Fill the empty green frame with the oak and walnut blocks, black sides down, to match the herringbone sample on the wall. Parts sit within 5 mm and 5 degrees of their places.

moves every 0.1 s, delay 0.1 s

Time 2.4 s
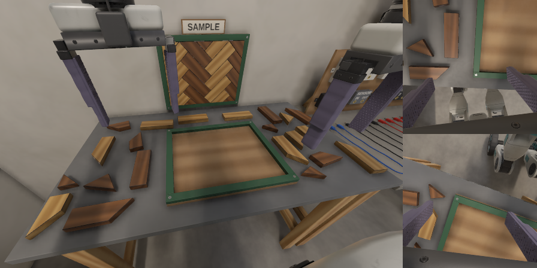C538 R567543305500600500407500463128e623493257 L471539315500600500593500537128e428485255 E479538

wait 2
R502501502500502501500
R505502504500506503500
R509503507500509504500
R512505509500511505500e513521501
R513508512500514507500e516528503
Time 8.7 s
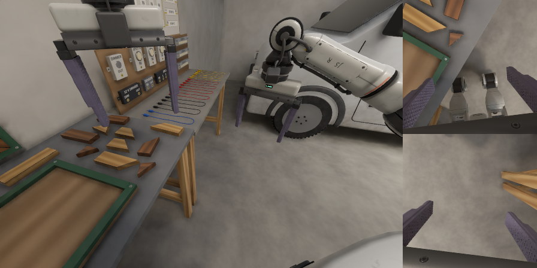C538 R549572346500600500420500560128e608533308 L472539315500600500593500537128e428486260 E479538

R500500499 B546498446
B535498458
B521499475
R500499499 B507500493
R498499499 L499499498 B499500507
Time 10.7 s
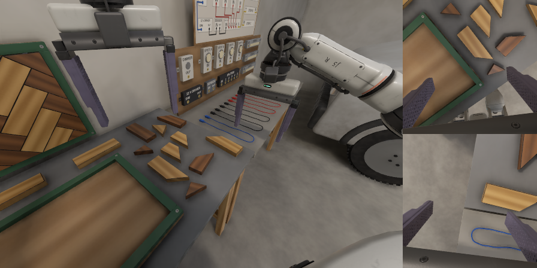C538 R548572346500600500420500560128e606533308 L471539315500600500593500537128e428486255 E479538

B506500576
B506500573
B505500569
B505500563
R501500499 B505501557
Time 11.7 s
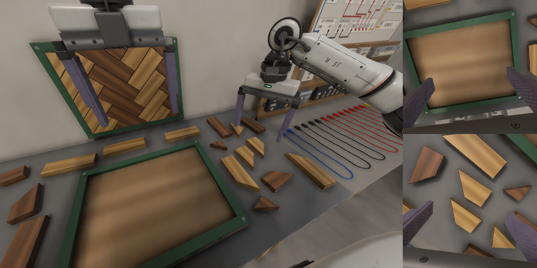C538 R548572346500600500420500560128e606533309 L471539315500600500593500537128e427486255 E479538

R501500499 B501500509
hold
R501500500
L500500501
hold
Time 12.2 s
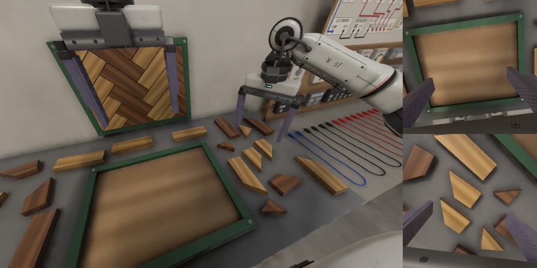C538 R549572346500600500420500560128e607533308 L471539315500600500593500537128e428486256 E479538

hold
hold
R500498500 L500498500
R500492500e500492500 L500492500e500492500
R500485500e500484500 L500485500e500484500
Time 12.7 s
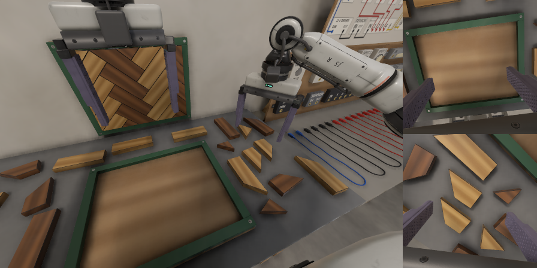C538 R549572346500600500420500560128e607533307 L471538315500600500593500537128e428485255 E479538

R500479500e500480500 L500479500e500480500
R500475500e499478501 L500474500e502479500
R500475500e499478501 L500475500e502479500
R500479500e499480500 L500479500e501480500
R500482500e500481500 L500483500e499481500
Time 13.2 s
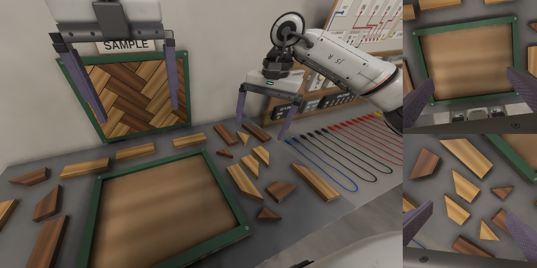C538 R549570346500600500420500560128e606532308 L471537315500600500593500537128e429485256 E479538

R500481500e500481500 L500482500e499480500
R500480500e500480500 L500480500e500480500
R500481500e500480500 L500480500e500480500
R500480500e500480500 L501480500e500480500
R500481500e500480500 L500481500e499480500
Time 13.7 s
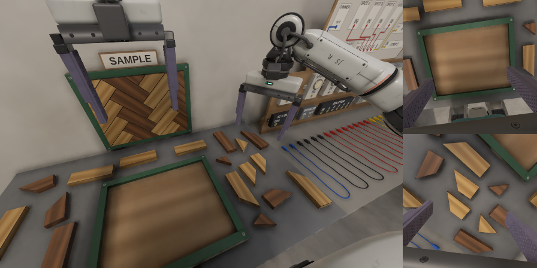C538 R549571346500600500420500560128e606533308 L471537315500600500593500537128e429485256 E479538

R500486500e501481499 L500486500e498481500
R500493500e502489499 L500493500e498488500
hold
R500500500
hold
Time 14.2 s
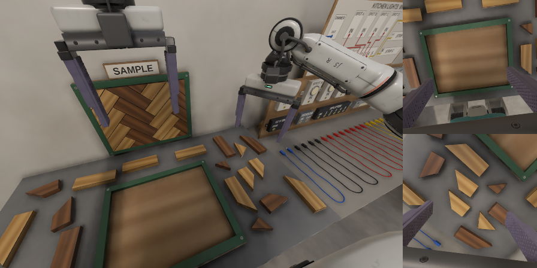C538 R549572346500600500420500560128e607533308 L471539315500600500593500537128e428486256 E479538

hold
E504503
E523514
E551531
E574545
E577548
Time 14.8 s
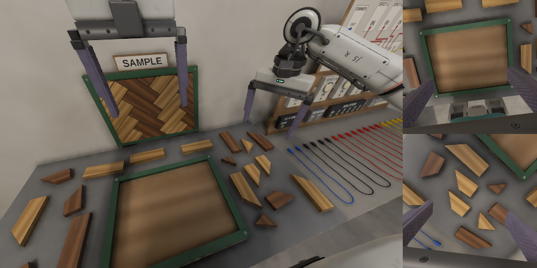C541 R558571342500600500425500566128e613532299 L479537318500600500596500529128e431484262 E483541

E558536
hold
hold
hold
hold
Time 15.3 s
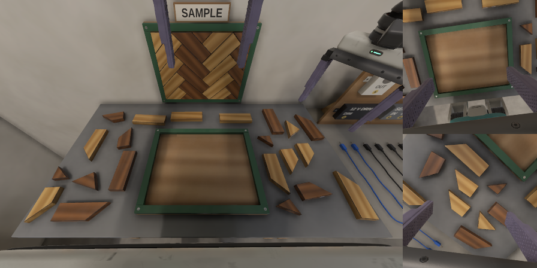C551 R588567324500600500447500585128e628528267 L505534324500600500600500500128e443481284 E500551

hold
hold
R502506504500509500460e501497498
R505514509500520500460e501497498
R508521514500531500460e500501500
R510526518500539500500
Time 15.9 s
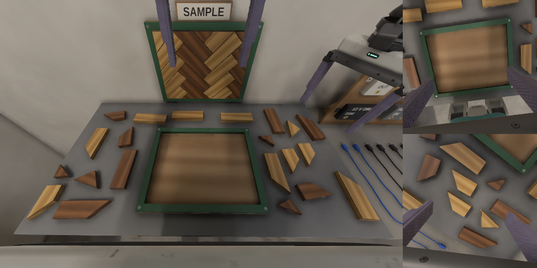C551 R589570325500600500460500592128e629528267 L506534324500600500600500500128e443481284 E500552

R510528520500542500460
R510528519501543500460
R509526518501543499471
R509525517500543499500
R509525518500543500500
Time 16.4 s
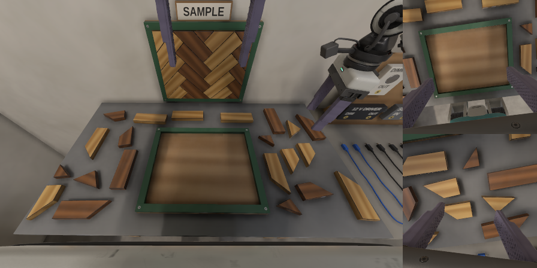C551 R595585336500600500537500593080e627532269 L506534324500600500600500500128e443481284 E500552

R510527519501544500500
R511531521501544499500
R511533522501543499500
R511531522501543500500
R511528520501541500500
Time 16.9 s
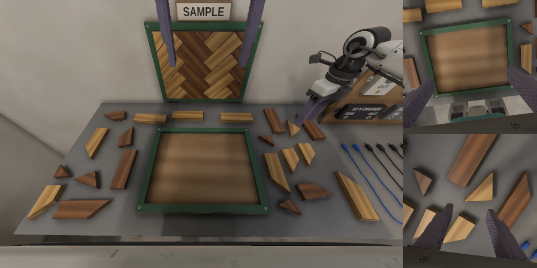C551 R601603347500600499596500527059e621539277 L506534324500600500600500500128e443481284 E500552

R508522516501532500500
R505515511501522499500
R502507506501511499500
R501502502
R501500500500500500500
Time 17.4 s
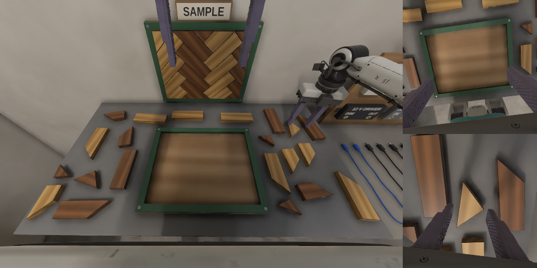C551 R604612354500600500598500483059e618542280 L505534324500600500600500500128e443481284 E500552

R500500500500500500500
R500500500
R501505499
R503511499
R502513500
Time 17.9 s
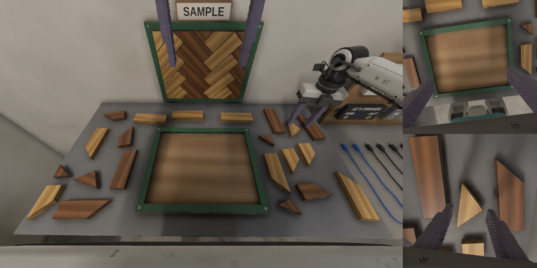C551 R605614354500600500598500482059e618543280 L506534324500600500600500500128e443481284 E500552

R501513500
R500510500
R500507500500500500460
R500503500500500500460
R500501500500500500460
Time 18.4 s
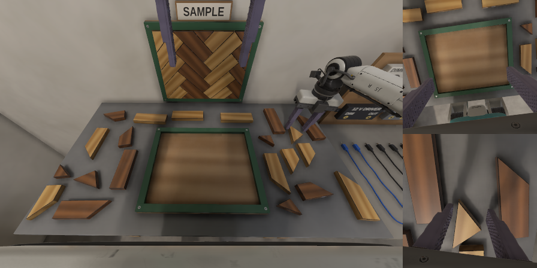C551 R605619353500600500598500482059e617544280 L506534324500600500600500500128e443481284 E500552

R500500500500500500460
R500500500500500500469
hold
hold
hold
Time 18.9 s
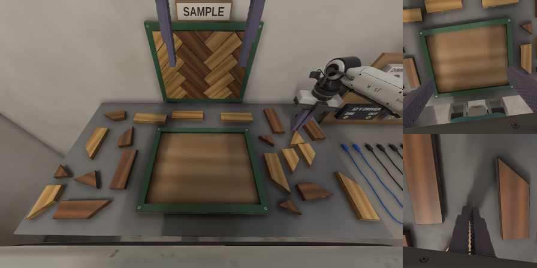C551 R605619353500600500598500483000e617544280 L506534324500600500600500500128e443481284 E500552

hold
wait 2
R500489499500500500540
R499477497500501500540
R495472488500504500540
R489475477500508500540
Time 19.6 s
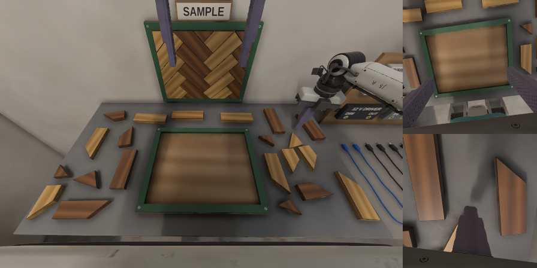C551 R605614353500600500598500482000e618543279 L505534324500600500600500500128e443481284 E500552

R484485465500514500540
R481495457499519500540
R483500462499517500523
R487501473499511501500
R493500487499506501500
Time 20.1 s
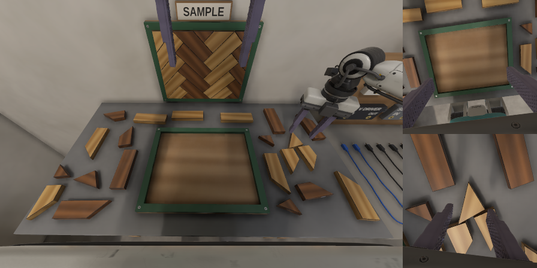C551 R597607335501600501591499458059e628540267 L506534324500600500600500500128e443481284 E500552

R498500496
hold
hold
R506508508500501500503
R513516517500502500500
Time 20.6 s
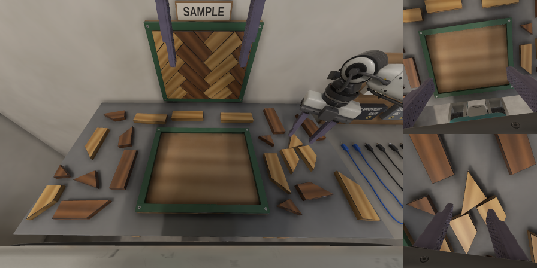C551 R595607332500600500588500453059e629540265 L506534324500600500600500500128e443481284 E500552

R514521519
R513520516
R508517509
R502514503
R500510500
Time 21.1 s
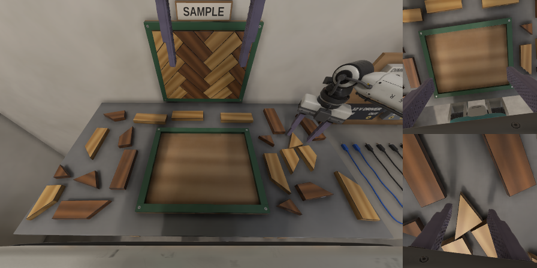C551 R601617340500600500587500452062e626544269 L506534324500600500600500500128e443481284 E500552

R500506498
R499502494
R498500490
R497499489
R498499490
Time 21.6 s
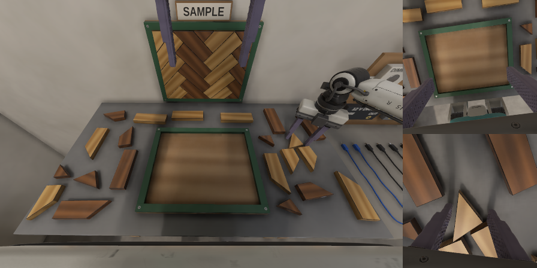C551 R601620337500600500588500452062e628544267 L505534324500600500600500500128e443481284 E500552

R499499494
hold
hold
hold
R499500501500500500493 L500500500500500500460
R498500501500500500460 L500500500500500500460
